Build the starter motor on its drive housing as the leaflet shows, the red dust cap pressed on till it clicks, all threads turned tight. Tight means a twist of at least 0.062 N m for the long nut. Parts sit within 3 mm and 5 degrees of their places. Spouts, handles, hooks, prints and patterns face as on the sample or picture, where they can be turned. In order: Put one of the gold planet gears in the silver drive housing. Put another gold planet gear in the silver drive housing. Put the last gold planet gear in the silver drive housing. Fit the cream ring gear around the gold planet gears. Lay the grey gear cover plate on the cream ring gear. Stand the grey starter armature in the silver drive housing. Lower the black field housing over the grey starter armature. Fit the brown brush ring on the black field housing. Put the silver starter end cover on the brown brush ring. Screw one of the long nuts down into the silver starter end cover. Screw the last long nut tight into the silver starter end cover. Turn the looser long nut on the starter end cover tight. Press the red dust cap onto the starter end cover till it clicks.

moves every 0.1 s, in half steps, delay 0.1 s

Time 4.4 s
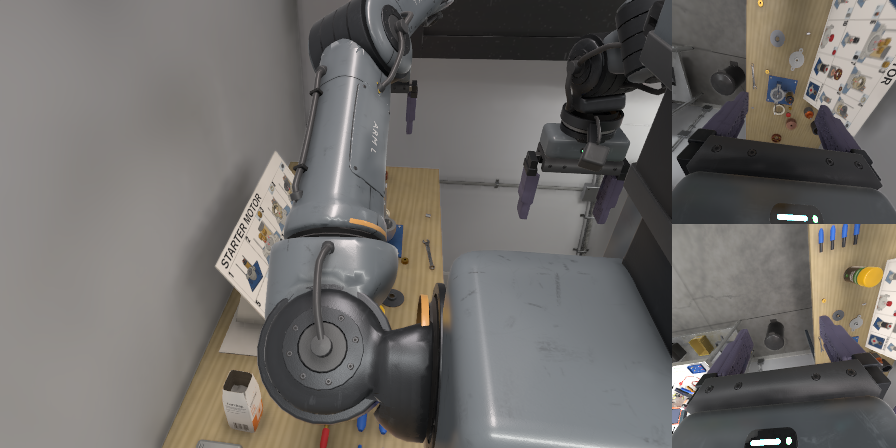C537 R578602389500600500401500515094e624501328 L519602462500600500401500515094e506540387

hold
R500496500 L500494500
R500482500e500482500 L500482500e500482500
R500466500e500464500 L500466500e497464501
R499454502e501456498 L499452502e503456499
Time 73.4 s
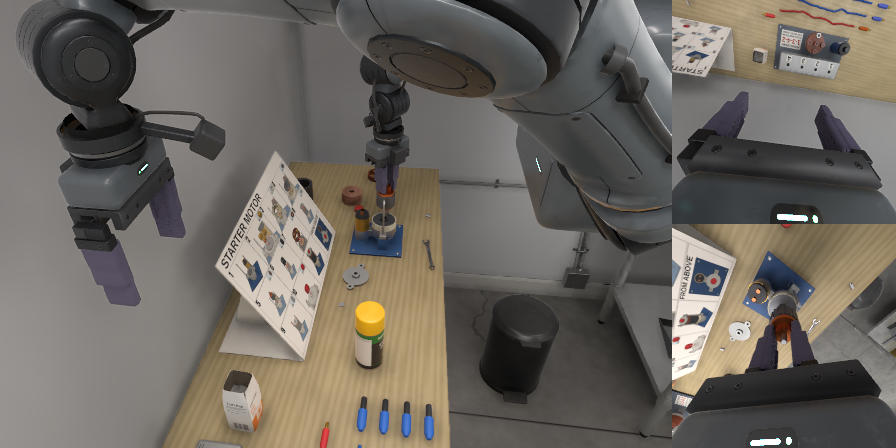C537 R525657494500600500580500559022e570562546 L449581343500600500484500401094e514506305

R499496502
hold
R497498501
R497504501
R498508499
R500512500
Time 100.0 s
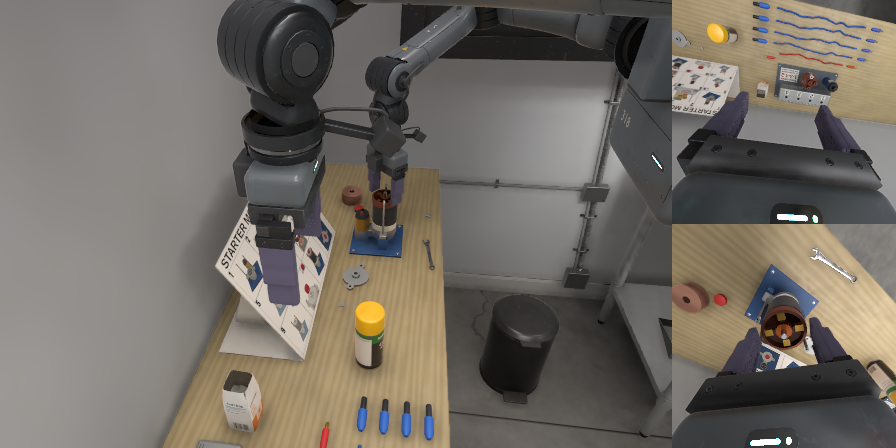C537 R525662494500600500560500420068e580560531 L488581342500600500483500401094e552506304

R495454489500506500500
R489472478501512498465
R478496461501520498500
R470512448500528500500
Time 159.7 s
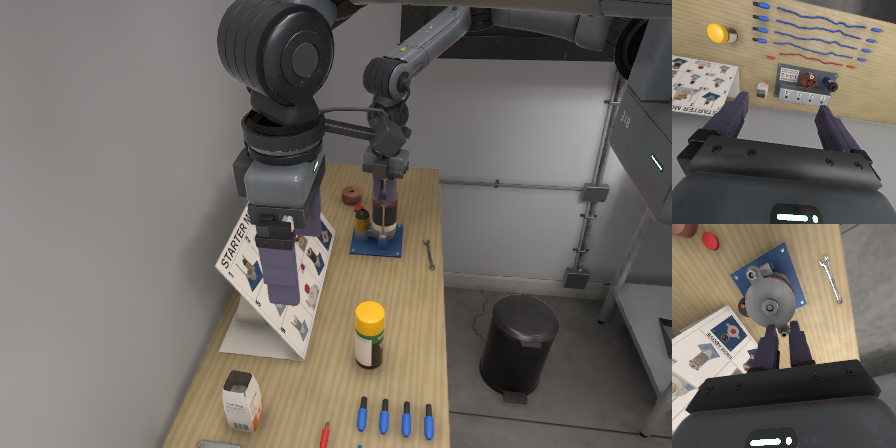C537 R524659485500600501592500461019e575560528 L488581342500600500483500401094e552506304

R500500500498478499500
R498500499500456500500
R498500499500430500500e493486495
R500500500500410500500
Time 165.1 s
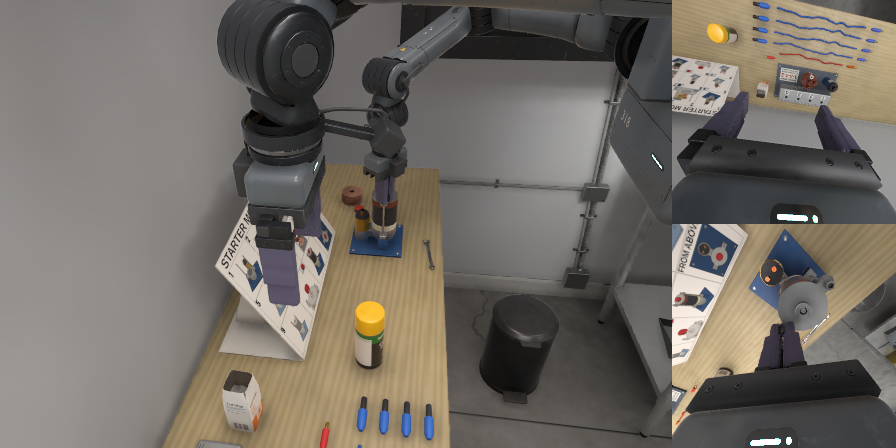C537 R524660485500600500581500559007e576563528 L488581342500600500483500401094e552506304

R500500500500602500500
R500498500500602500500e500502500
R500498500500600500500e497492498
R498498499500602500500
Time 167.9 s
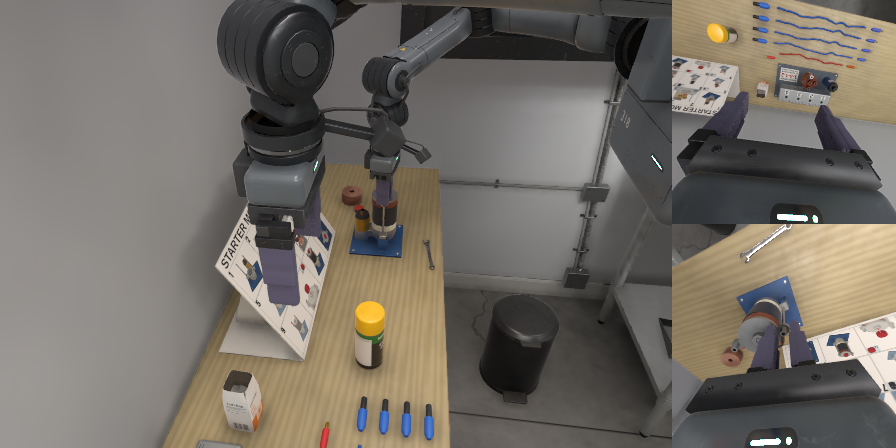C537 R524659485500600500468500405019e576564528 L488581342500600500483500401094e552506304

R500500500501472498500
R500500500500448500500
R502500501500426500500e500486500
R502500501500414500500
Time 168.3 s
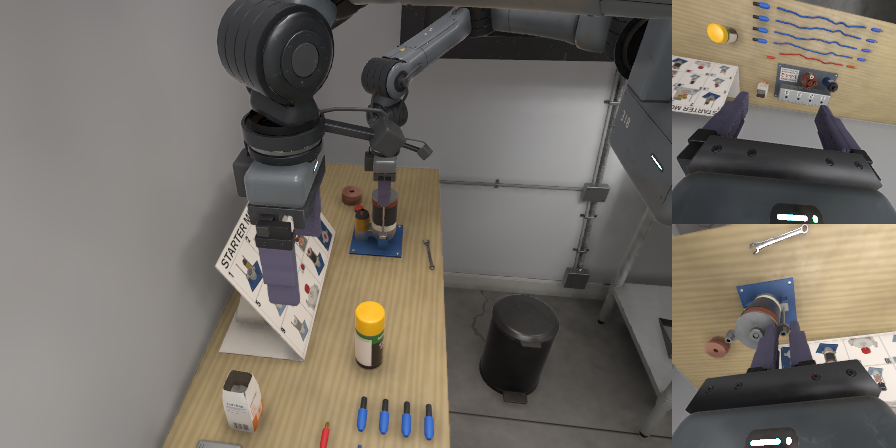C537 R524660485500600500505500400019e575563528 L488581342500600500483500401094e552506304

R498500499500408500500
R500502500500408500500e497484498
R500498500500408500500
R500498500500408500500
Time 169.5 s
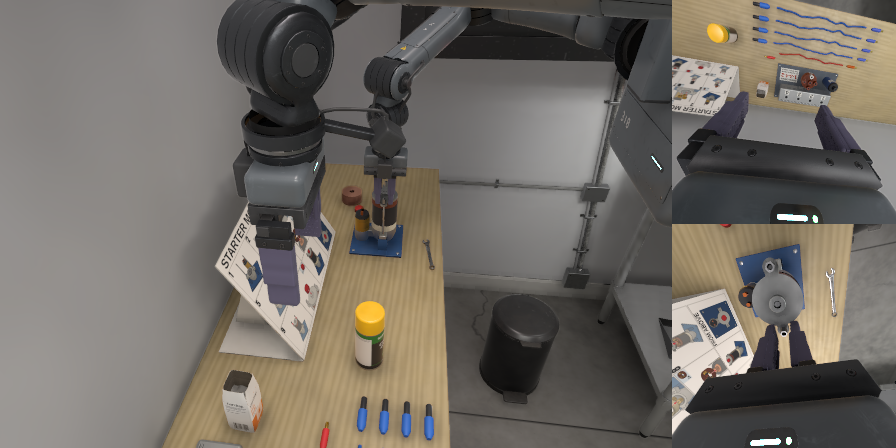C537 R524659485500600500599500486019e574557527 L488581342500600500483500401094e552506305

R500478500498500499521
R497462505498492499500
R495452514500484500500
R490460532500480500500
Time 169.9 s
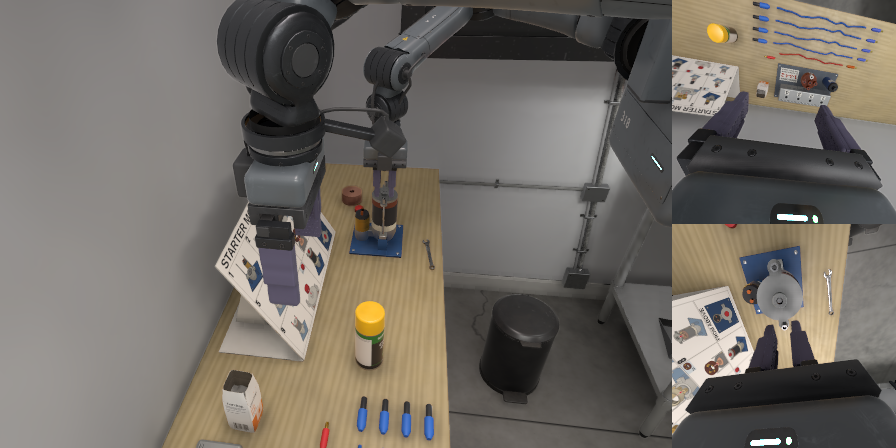C537 R523653485500600500600500490029e575555528 L488581342500600500483500401094e552506304

R484476552500478500500e517478511
R475498572500476500500
R470514586500474500500
R472522595500474500500
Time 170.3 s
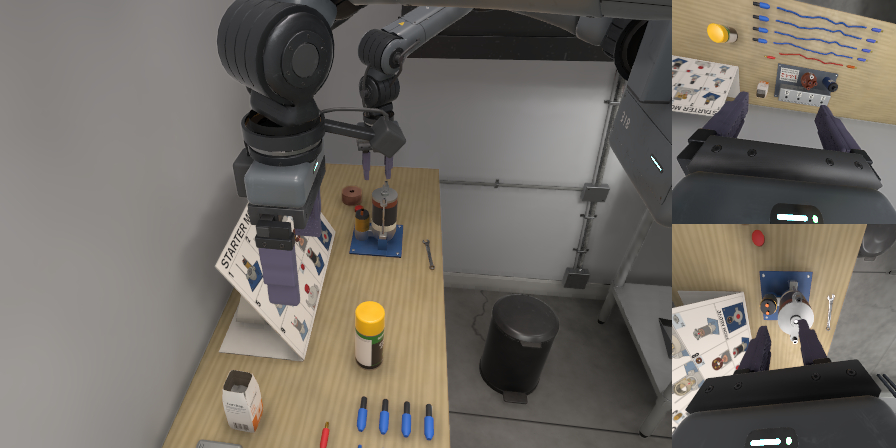C537 R519650499500600500600500508040e578551530 L488581342500600500483500401094e552506305

R470526593500474500500
R471538589502472501500
R473552581502470501500
R479568566500470500500
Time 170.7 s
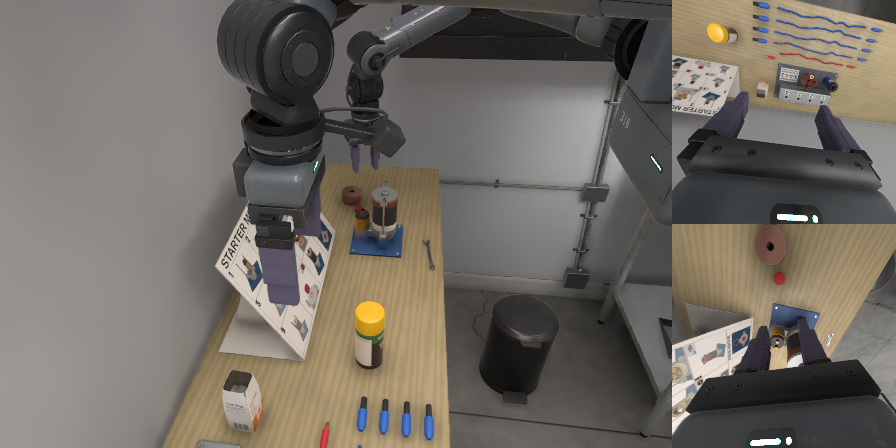C537 R513657519501600500596500528040e578554530 L488581342500600500483500401094e552506305

R483584549499470502500
R491594528501470503500
R497596512502472501500
R497586501502478501500
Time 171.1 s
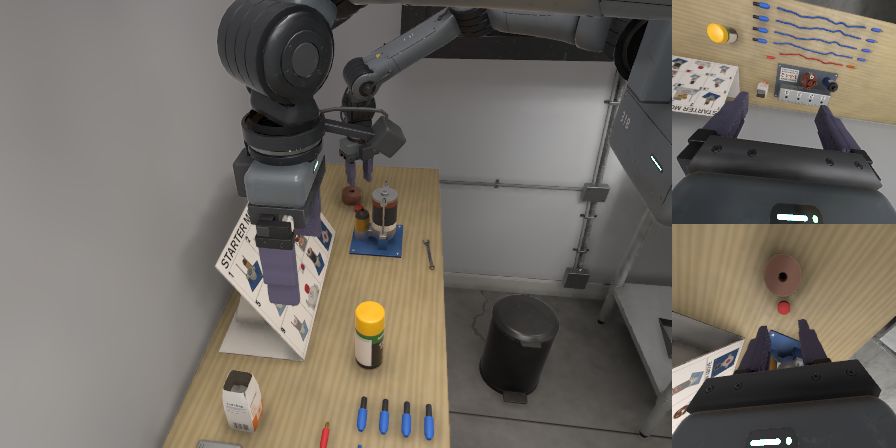C537 R510676528500600499587500549040e573563526 L488581342500600500483500401094e552506305

R498570499502484501500e492556480
R500546500500488500500
R503528499500492500500
R498512499
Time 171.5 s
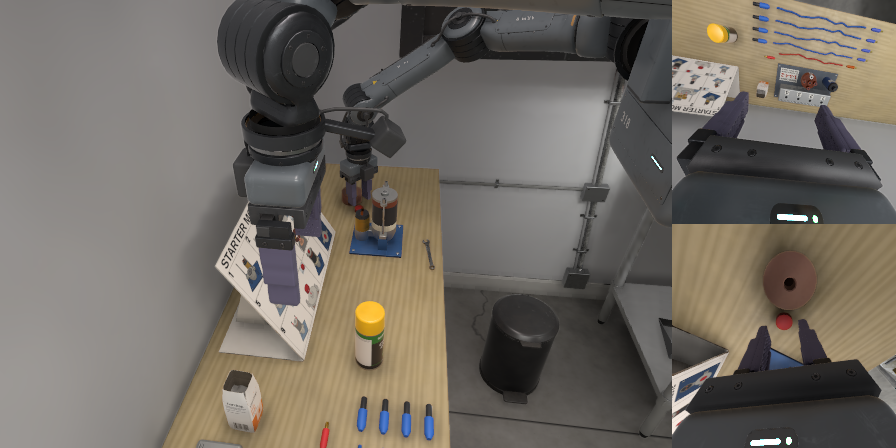C537 R510689528501600500581500559040e570574521 L488581342500600500483500401094e552506305

R500504500
hold
hold
R500508500
R502516501
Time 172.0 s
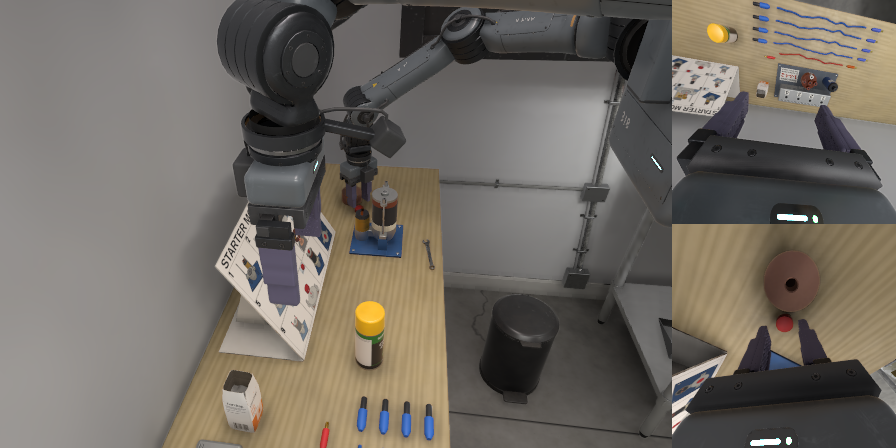C537 R510690528500600500580500560040e570575521 L488581342500600500483500401094e552506305

R502524501
R500526500
R500522500
R500514500
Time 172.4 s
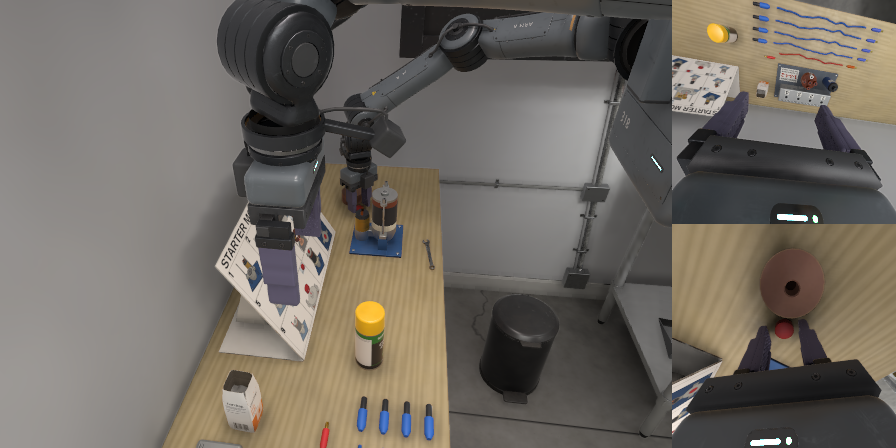C537 R510695528500600500580500560040e569579518 L488581342500600500483500401094e552506305

hold
hold
R500500500500500500460
hold
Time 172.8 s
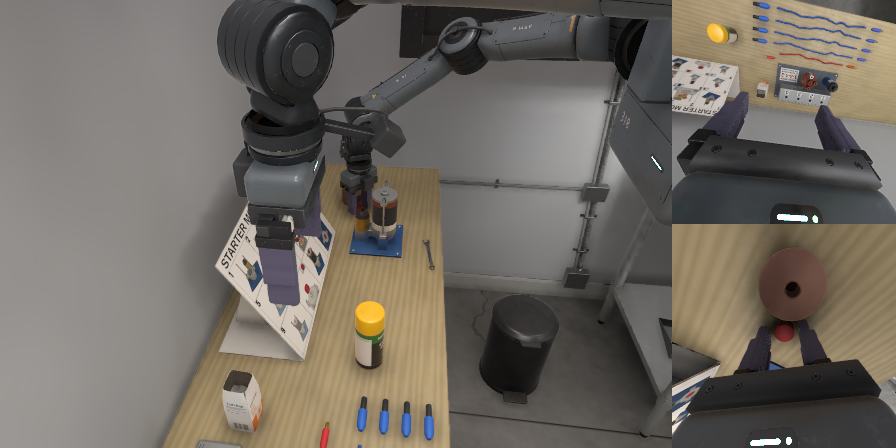C537 R510696528500600500580500560040e568580517 L488581342500600500483500401094e552506305

hold
hold
hold
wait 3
R500490500
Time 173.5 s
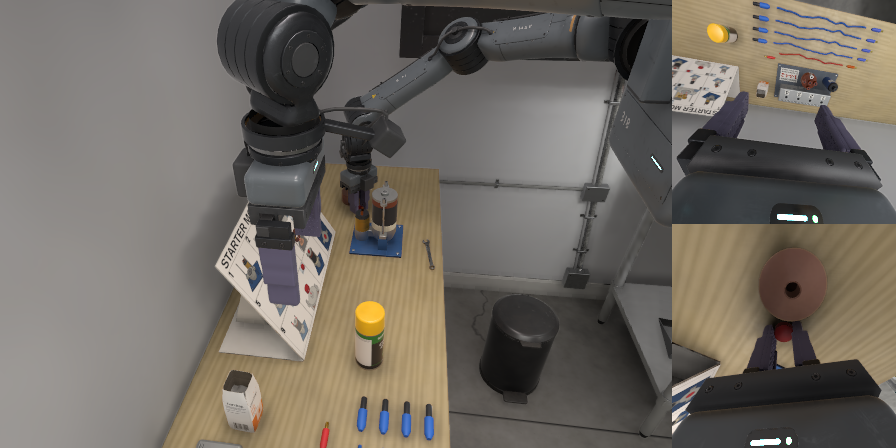C537 R510696529500600500580500560025e568580517 L488581342500600500483500401094e552506305

R500478500
R499456502
R502436501
R502418501
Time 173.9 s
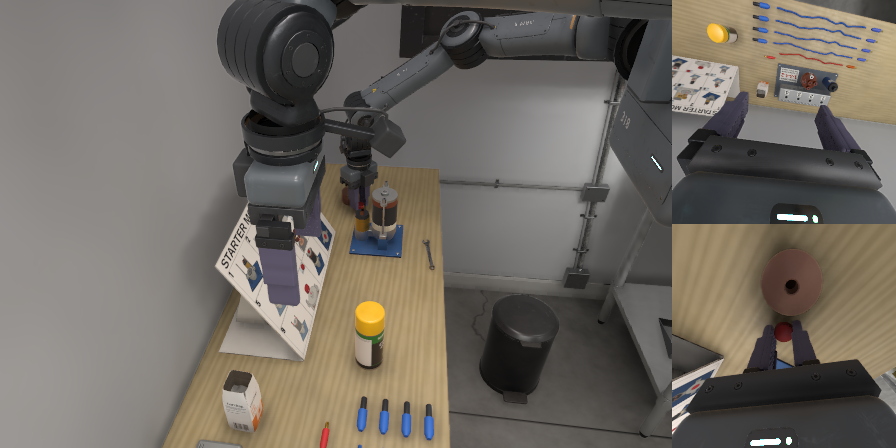C537 R510691528500600500580500560025e570576520 L488581342500600500483500401094e552506305

R502406497
R506402485
R512408472
R523420453e526448523
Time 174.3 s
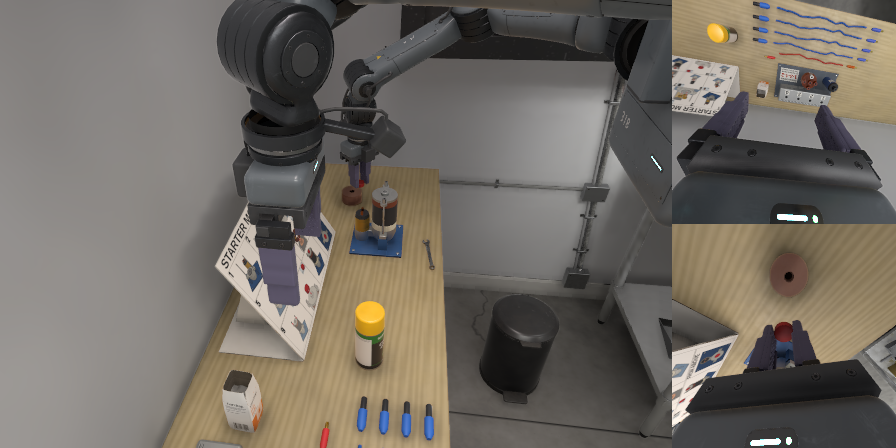C537 R511671527500600500580500560025e575564528 L488581342500600500483500401094e552506304

R529434437
R535450424
R538464417
R537472418
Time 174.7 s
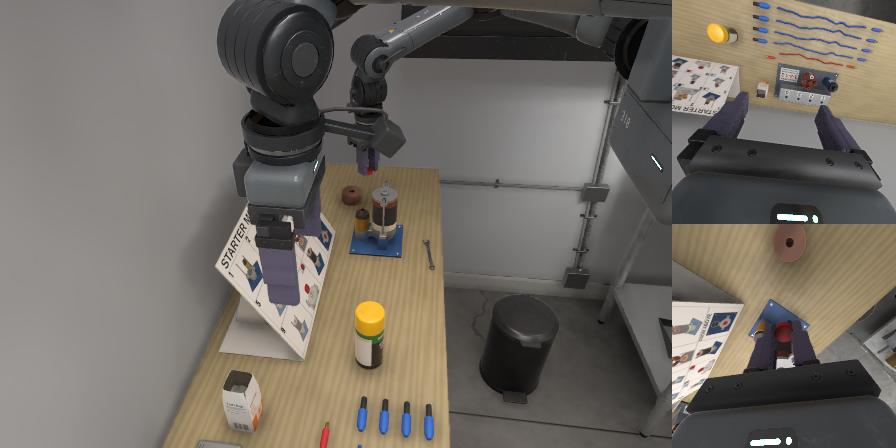C537 R518655512500600500580500560025e581554532 L488581342500600500483500401094e552506304

R533480423
R527494439
R519510458
R511520476
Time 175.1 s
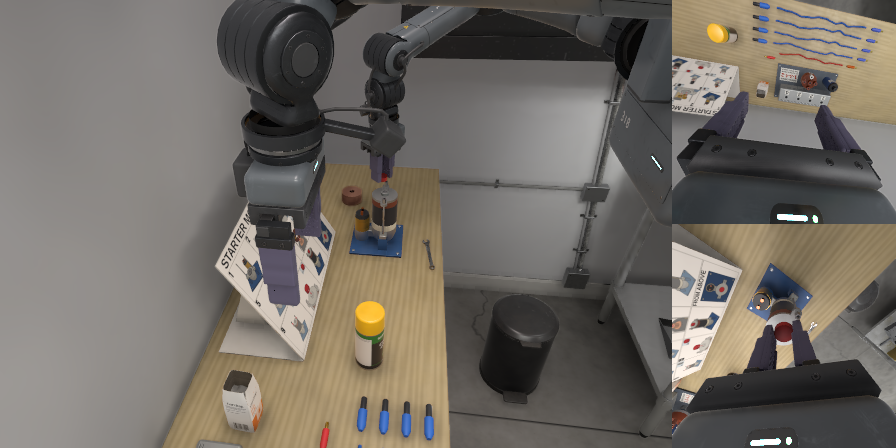C537 R524652498500600500580500560025e581554532 L488581342500600500483500401094e552506305

R504520491
R501512498
R500504500
hold
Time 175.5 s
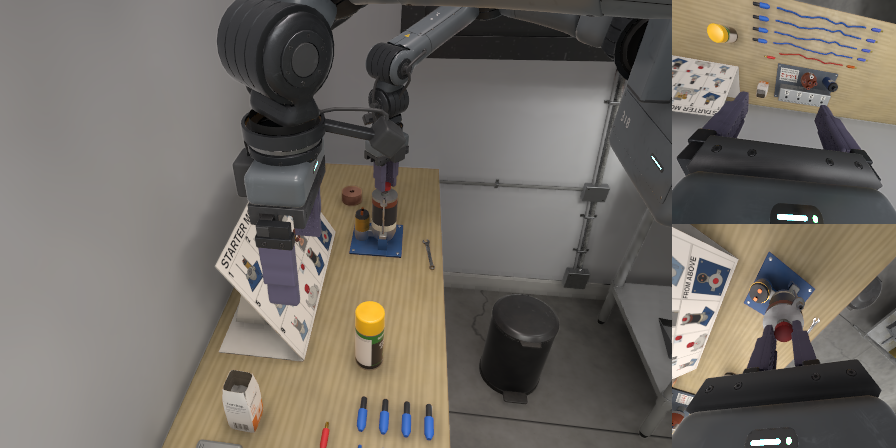C537 R525656494500600500580500560025e580556532 L488581342500600500483500401094e552506305

hold
R500502500
R498506499
R498510499
R499514502
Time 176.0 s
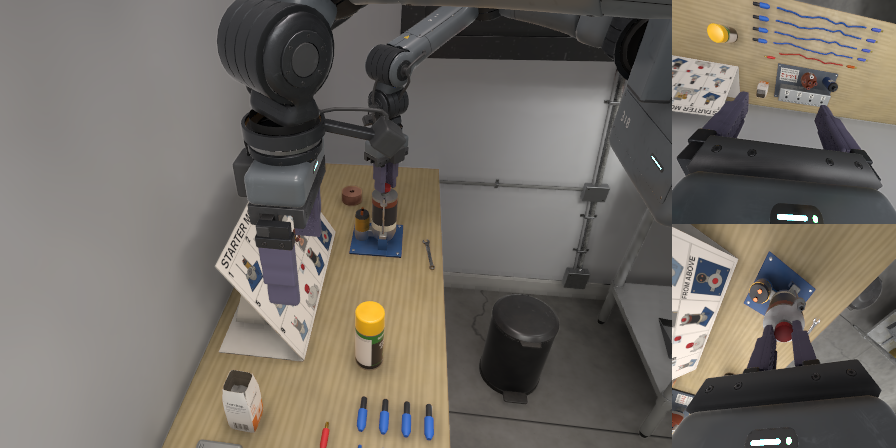C537 R525657494500600500580500560025e580556532 L488581342500600500483500401094e552506305

R499516502
R500516500e497504498
R500518500e496504499
R500516500e496504499
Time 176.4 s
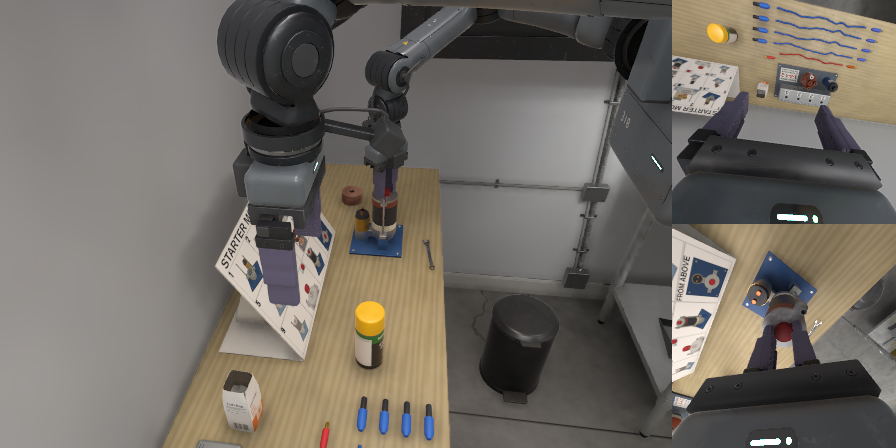C537 R525660494500600500580500560025e579557531 L488581342500600500483500401094e552506305

R500522500e496508499
R500528500e495514497
R500534500e495516497
R500536500e494514498
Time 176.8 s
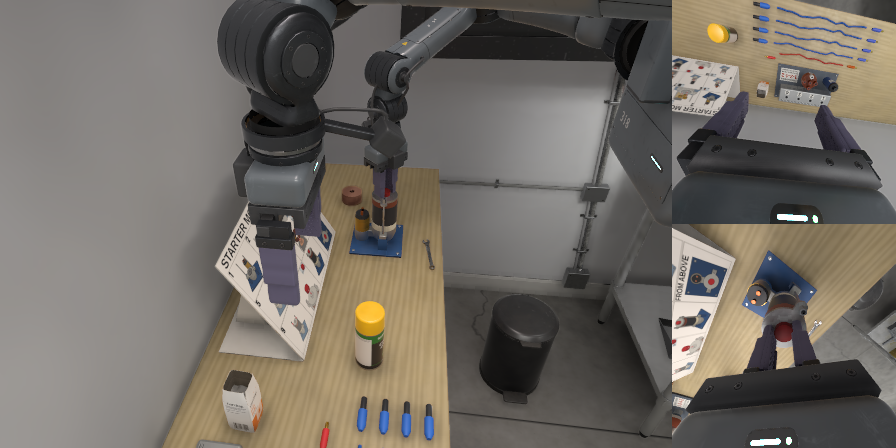C537 R525660494501600500580499560025e579557531 L488581342500600500483500401094e553506305

R500536500
R500532500501500503500
hold
hold
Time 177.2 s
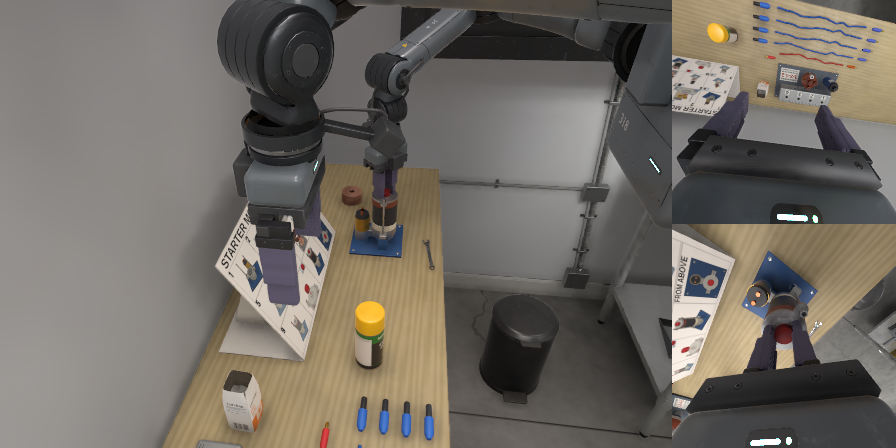C537 R525661495500600500580500560025e579557531 L488581342500600500483500401094e553507305

R501522498
R501514498
R501504498
R501498498
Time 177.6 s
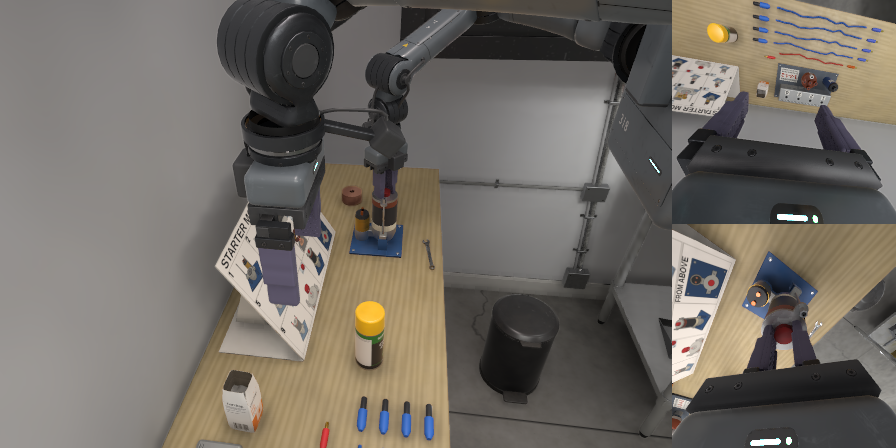C537 R525661495500600500580500560025e579558531 L488581342500600500483500401094e553507305

R501496498
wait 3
R501496498500500500510
R501496498500500500507
hold
hold
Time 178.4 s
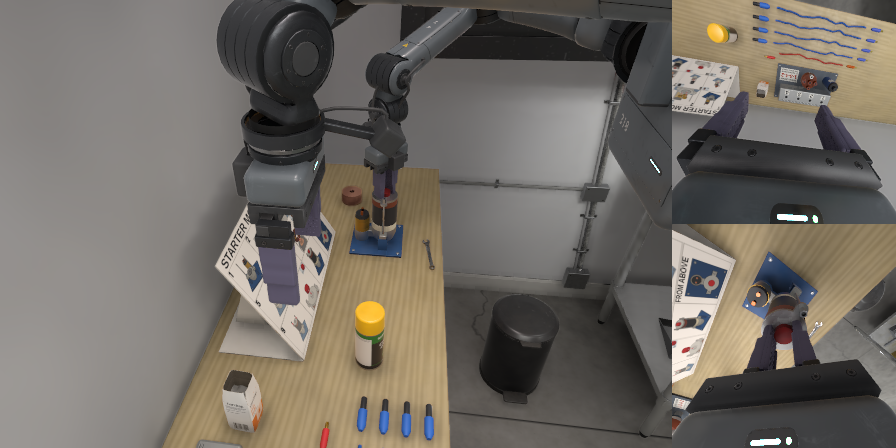C537 R525661495500600500580500560025e579558531 L488581342500600500483500401094e553507305

hold
hold
hold
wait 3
R500492500 Le498492496
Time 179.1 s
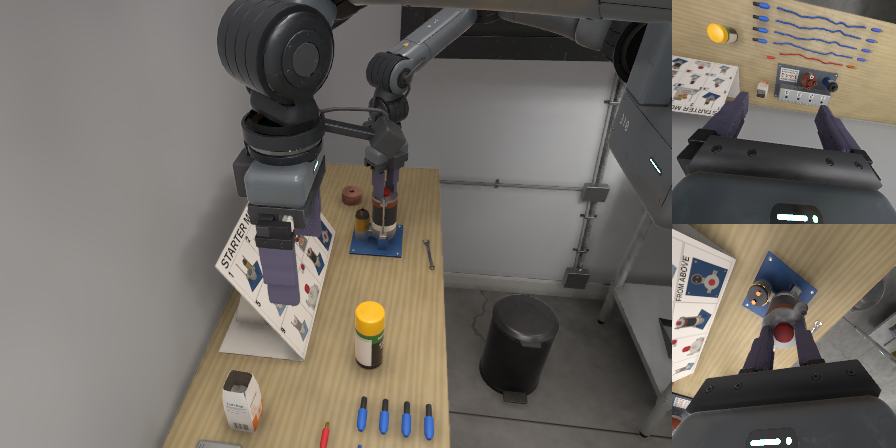C537 R525660494500600500580500560032e579557531 L488581342500600500483500401094e553507305

R499480502
R499462504
R505450511500500500528
R510446528
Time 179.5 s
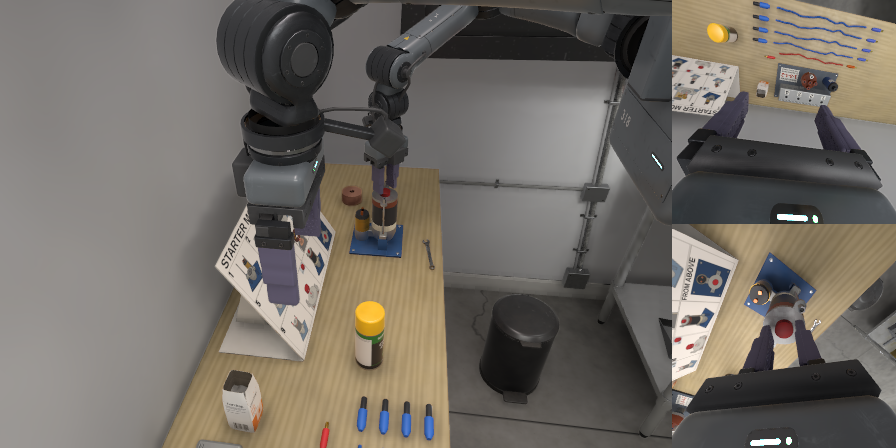C537 R525656495500600500580500560032e580554532 L488581342500600500483500401094e552506304

R516450547
R522458566
R526466576
R525472570
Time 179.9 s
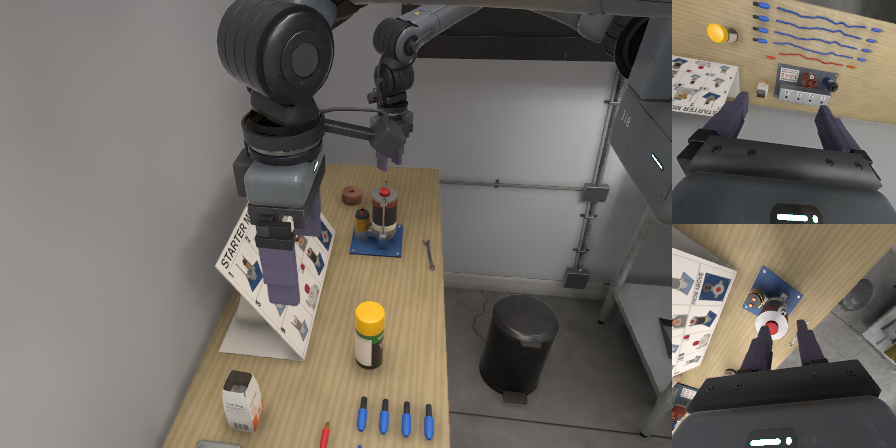C537 R529644507499600500580501560051e593550539 L488581342500600500483500401094e552506304

R519478557
R512484540e525492510
R509492523e514492505
R503496509
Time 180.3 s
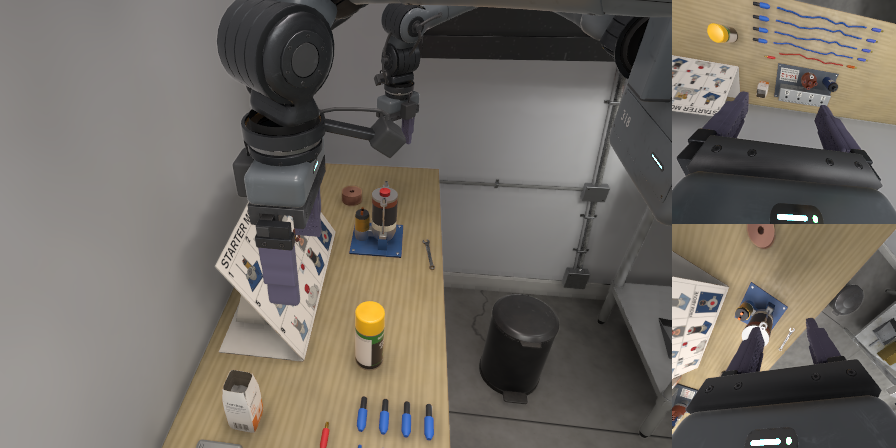C537 R533640517499600500580500560060e599549541 L488581342500600500483500401094e552506304

hold
hold
R500500500
hold
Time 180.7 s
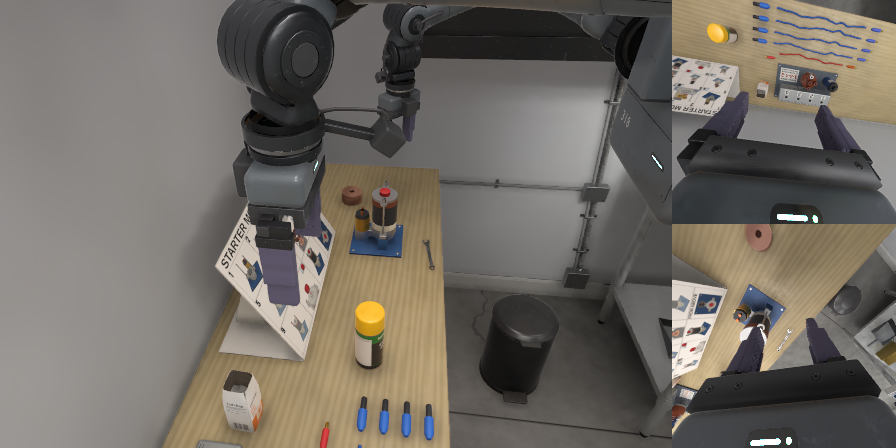C537 R534639518499600500580500560060e600549541 L488581342500600500483500401094e552506304

hold
hold
hold
hold
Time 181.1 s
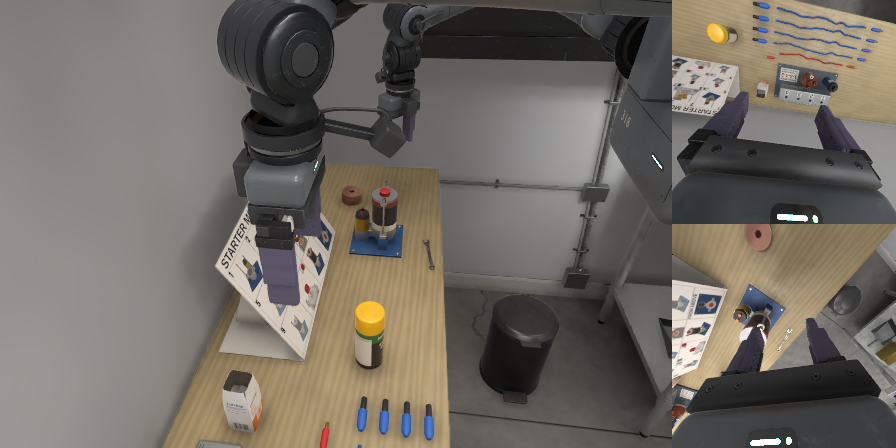C537 R534639518500600500580500560060e600549542 L488581342500600500483500401094e552506304

hold
hold
hold
hold
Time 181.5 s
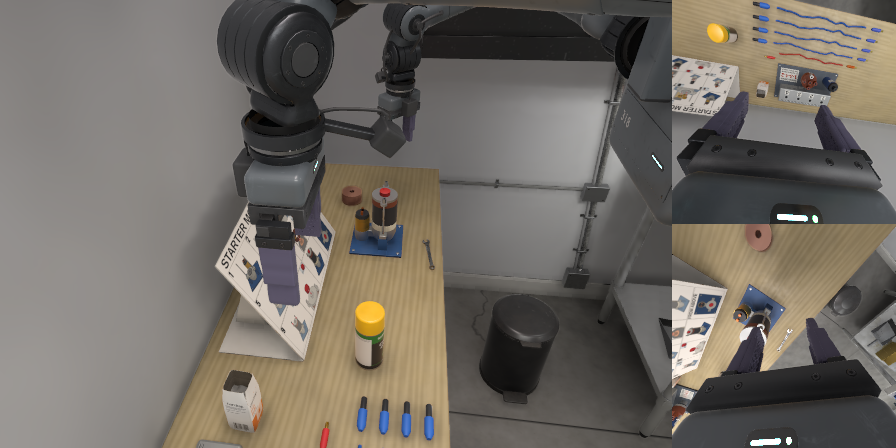C537 R534639518500600500580500560060e600549542 L488581342500600500483500401094e552506304

done
